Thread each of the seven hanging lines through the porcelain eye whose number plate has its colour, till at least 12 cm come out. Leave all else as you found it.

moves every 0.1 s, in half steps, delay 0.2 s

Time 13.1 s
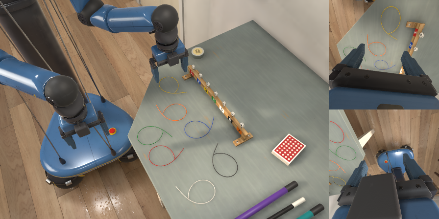C555 R429686357500600500408500461094e361631399 L492685416500600500592500539094e428647459

hold
R500506500 L500504500
R500520500e500518500 L500518500e500518500
R500534500e500536500 L500536500e500536500
R498546501e500544500 L500546500e498544501
R500546500e500542500 L500546500e498542501
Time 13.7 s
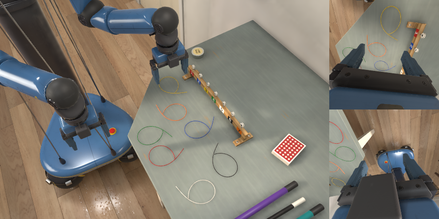C555 R429690357500600500408500461094e361632399 L492689416500600500592500539094e428649459

R500542500e500542500 L500542500e500542500
R500528500e500540500 L500528500e502540499
hold
hold
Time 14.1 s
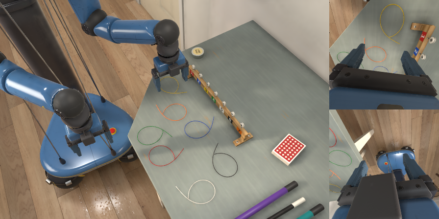C555 R429699357500600500408500461094e361642399 L492699416500600500592500539094e427658460

hold
L498502501
hold
L500502500500502500460
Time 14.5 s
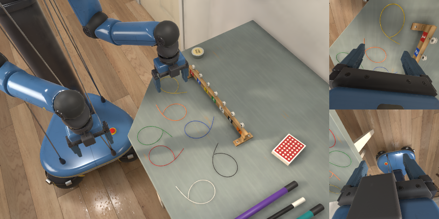C555 R429700357500600500408500461094e361645399 L492699416500600500592500539094e428661459

L501504502500512500460
L500508506500528500460
L499516509500558500500
L500520511500588500500
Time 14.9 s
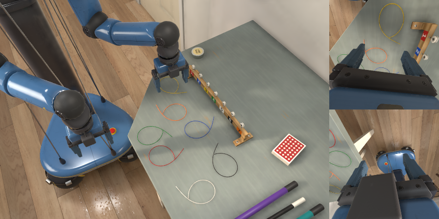C555 R429700357500600500408500461094e361645399 L492700416500600500595500532094e428661460

L500520511500600500460
L500522511500602500460
L502522510501604502460
L501522508500606500500
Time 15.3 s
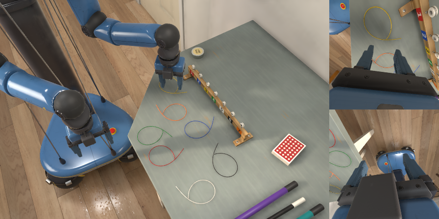C555 R429700357500600500408500461094e361645399 L492704419500600500594500467046e426661461

L501522508498606501500
L500520506498604501500
L500518504500604500500
L500518504500596500500
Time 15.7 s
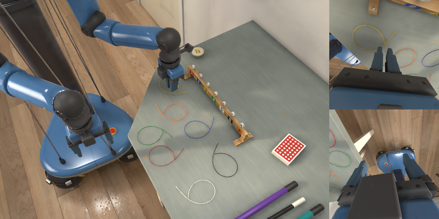C555 R429700357500600500408500461094e361645399 L492709420499600500550501414013e425662462

L501514502498574501500
L499508503498550501500
L498502501500524500500
L500500500
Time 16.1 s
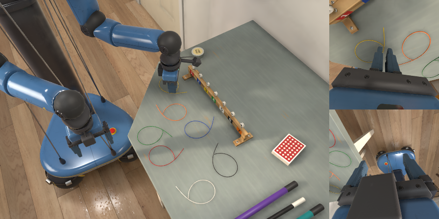C555 R429700357500600500408500461094e361645399 L492713421499600500483500401013e425662462

hold
hold
L489514504
L479526506
L482520504
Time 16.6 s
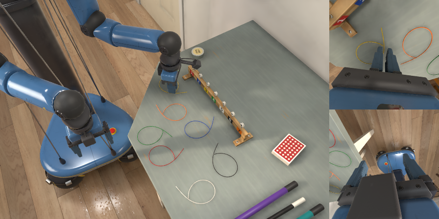C555 R429700357500600500408500461094e361645399 L492713421499600500473500404013e425662462

L494504502
hold
hold
hold
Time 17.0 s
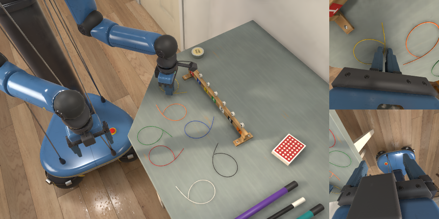C555 R429700357500600500408500461094e361645399 L489717422499600500473500404013e422662464

L500504500
L500506500
L500508500
L498508501
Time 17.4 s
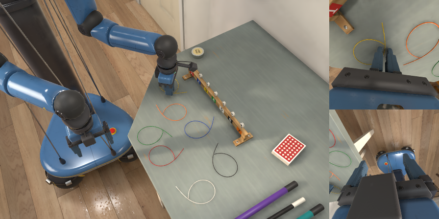C555 R429700357500600500408500461094e361645399 L489717422499600500473500404013e422662464

L500508500
L500508500
L500500500
hold
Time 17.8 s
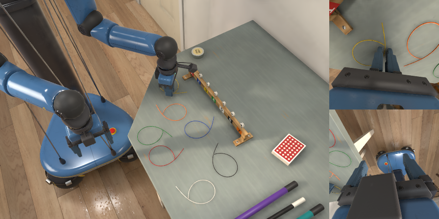C555 R429700357500600500408500461094e361645399 L489719422499600500473500404013e422662464

hold
hold
hold
hold
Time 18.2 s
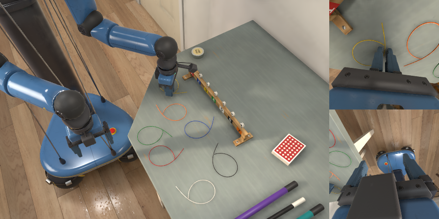C555 R429700357500600500408500461094e361645399 L489719422498600500473500404013e422662464

L504500500500498500500
L508500499500496500500
L506502498
L500502500
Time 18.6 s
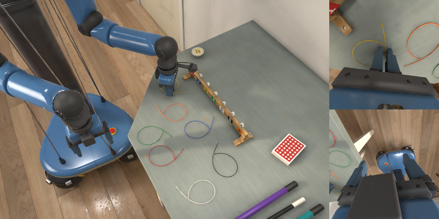C555 R429700357500600500408500461094e361645399 L489719422499600500474500403013e422662464

L498502501
L498502501500500500488
hold
hold
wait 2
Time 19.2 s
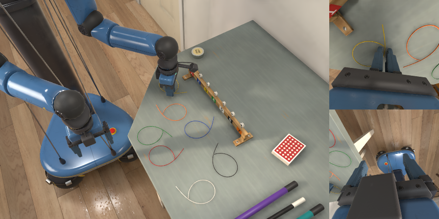C555 R429700357500600500408500461094e361645399 L490719422499600500475500403013e422662464

hold
hold
hold
hold
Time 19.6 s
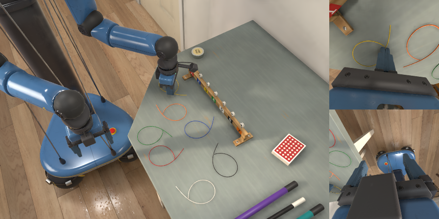C555 R429700357500600500408500461094e361645399 L490719422499600500475500403000e422662464

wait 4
L500478496501490497500
L507454489505476492500
L522440468511452483500
L540438447511428472500
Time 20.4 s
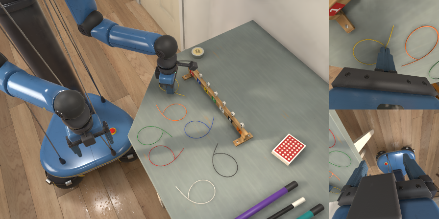C555 R429700357500600500408500461094e361645399 L490715421501600501480501402000e422662464

L554454437508416465500
L556476445506418464500
L547494466503436469500
L532502488501458478500
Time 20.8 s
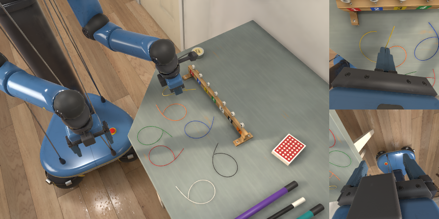C555 R429700357500600500408500461094e361645399 L499704410519597514535506407000e428660456

L515504501498480488500
L503500503499494496500
hold
hold
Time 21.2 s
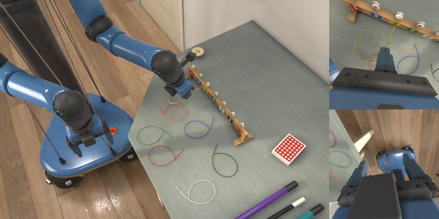C555 R429700357500600500408500461094e361645399 L505705407527594520559500420000e432659451

hold
hold
L500500500
hold
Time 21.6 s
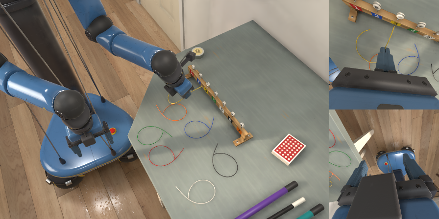C555 R429700357500600500408500461094e361645399 L505704407527594520560500420000e432659451

hold
hold
hold
hold
hold
